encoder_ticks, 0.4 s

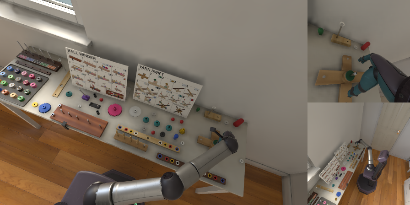R joints 63 63 38 40 -23 49 -17, 578 -539 108, 0 0 -100, 89 -45 -1, 96, tips 15 -11 123, 23 102 125, 6 104 125, -10 40 66, -21 39 60. Torso joints 516. Base. Camera 117 -161 1058, 50 9 -86, 33 -94 10
2764,2764,2481,2498,1783,2604,1852,96,15,-11,123,23,102,125,6,104,125,-10,40,66,-21,39,60,516,0,0,2048

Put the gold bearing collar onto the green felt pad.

2799,2659,2494,2678,1796,2545,1877,58,15,14,124,24,81,125,6,82,125,-10,40,66,-21,39,60,516,0,0,2048
